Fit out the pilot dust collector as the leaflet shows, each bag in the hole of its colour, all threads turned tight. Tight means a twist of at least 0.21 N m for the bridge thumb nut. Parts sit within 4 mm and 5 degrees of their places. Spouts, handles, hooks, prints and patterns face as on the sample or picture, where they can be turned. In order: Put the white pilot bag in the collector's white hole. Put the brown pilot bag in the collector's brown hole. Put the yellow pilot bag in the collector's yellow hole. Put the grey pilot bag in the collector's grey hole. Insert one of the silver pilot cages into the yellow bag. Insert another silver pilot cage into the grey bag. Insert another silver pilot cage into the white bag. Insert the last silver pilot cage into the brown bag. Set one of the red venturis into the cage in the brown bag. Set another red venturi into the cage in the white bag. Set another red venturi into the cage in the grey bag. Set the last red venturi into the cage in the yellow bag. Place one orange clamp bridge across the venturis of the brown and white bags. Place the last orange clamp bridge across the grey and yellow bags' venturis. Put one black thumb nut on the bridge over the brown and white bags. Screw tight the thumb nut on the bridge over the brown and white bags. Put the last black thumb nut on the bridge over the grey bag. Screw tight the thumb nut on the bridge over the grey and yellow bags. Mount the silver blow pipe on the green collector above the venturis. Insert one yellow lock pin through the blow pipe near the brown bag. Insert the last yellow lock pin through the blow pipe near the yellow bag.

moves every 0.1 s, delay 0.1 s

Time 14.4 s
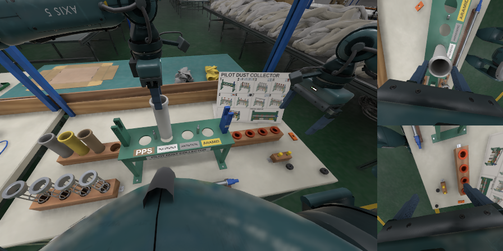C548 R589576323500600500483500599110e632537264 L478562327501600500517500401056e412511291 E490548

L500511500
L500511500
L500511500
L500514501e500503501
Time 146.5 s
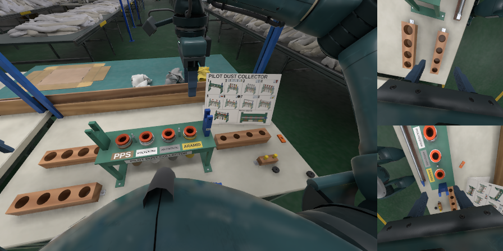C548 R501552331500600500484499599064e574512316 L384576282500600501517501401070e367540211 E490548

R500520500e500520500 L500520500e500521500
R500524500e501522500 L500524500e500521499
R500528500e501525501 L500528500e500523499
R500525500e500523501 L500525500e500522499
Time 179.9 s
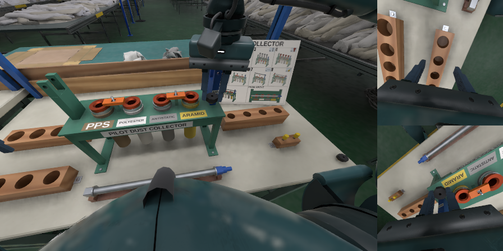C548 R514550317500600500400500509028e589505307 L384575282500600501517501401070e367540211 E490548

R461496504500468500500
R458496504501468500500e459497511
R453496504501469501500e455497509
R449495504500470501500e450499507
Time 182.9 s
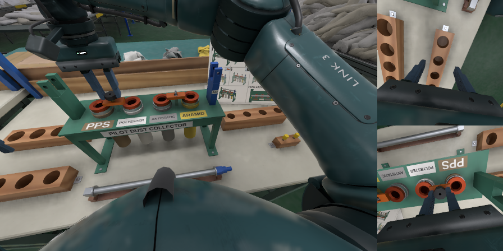C548 R448553322499600501401499487028e521509307 L384576282500600501517501401070e367540211 E490548

R500504500500556500500e501492497
R500504500499556500500e501493497
R500504500500556500500
R500504500500555500500
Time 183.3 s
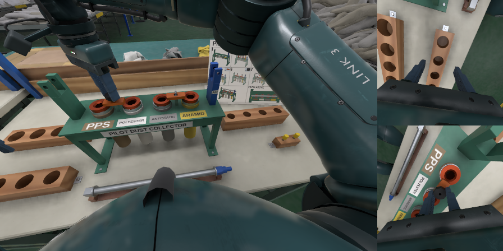C548 R448553322499600501421499562028e521506305 L384576282500600501517501401070e367540211 E490548

R500504500500555500500
R500504500500555500500
R499504500500555500500
R499504500500555500500
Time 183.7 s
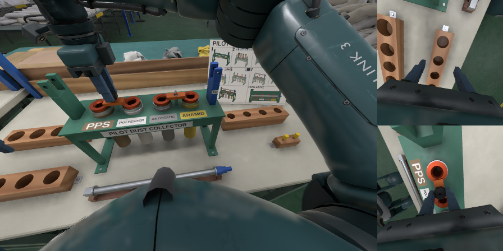C548 R448553322500600501489499599028e521503304 L384576282500600501517501401070e367540211 E490548

R499504500500556500500
R499504500500556500500
R499504500500555500500
R499504500500555500500e498491493
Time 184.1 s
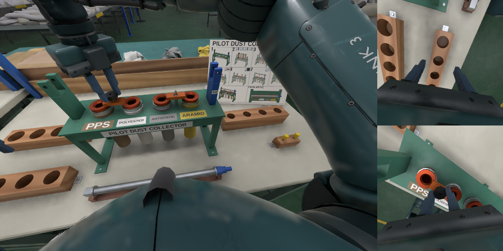C548 R448553322500600501564500577028e521500302 L384575282500600501517501401070e367540211 E490548

R499504500500555500500e498490492
R499504500500556500500e498492492
R499504500500556500500e497493492
R499504500500556500500
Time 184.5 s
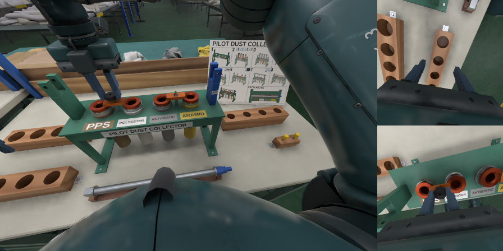C548 R448553322500600501600500508028e520497299 L384576282500600501517501401070e367540211 E490548

R499504500500556500500
R499503500500555500500e499497497
R499503500500555500500
R499503500500555500500
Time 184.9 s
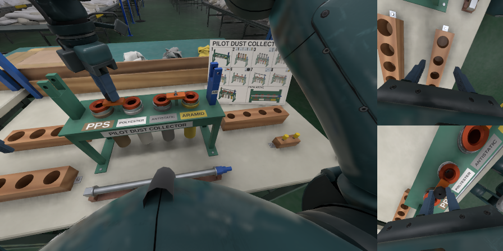C548 R448553322500600501575501434028e519494296 L384576282500600501517501401070e367540211 E490548

R499503500500552500500
R499503500500534500500
hold
hold
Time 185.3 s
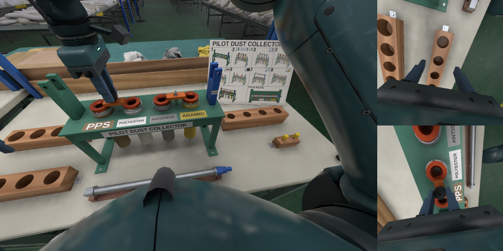C548 R448553322500600501517501402028e518492293 L384576282500600501517501401070e367540211 E490548

hold
R500500500
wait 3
R500500500500500500511
hold
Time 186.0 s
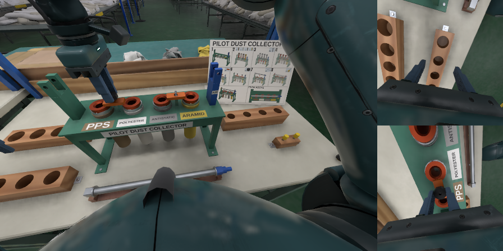C548 R448553322500600501515501401028e518492293 L384576282500600501517501401070e367540211 E490548

hold
hold
R500501500500491500500
R500502500500470500500
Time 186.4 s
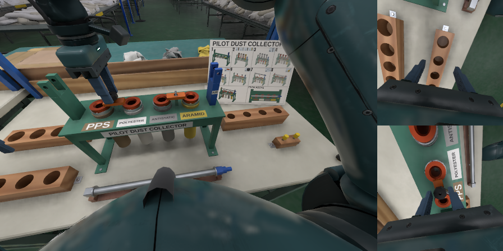C548 R448553322500600501517501401039e518492293 L384576282500600501517501401070e367540211 E490548

R499503500500452500500
R500502501500444500500
R500500500500443500500
R500500500500443500500
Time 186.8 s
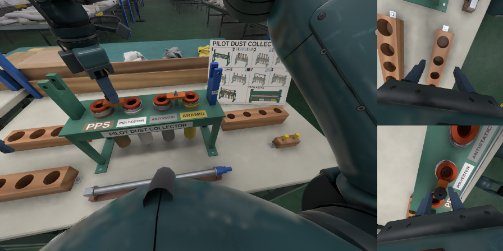C548 R448554322500600501575501434039e519495297 L384576282500600501517501401070e367540211 E490548

R500500500500443500500
R500500500500443500500
R500500500500442500500
R500501500500443500500e502506505
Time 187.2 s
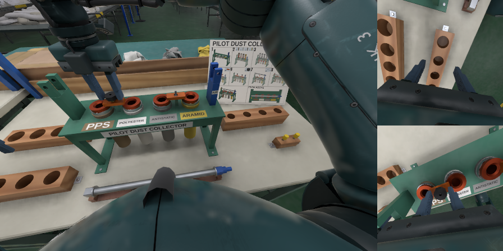C548 R448554322500600501599500512039e520499300 L384576282500600501517501401070e367540211 E490548

R500500500500443501500
R500500500500442500500
R500500500500442500500
R500501500500443500500
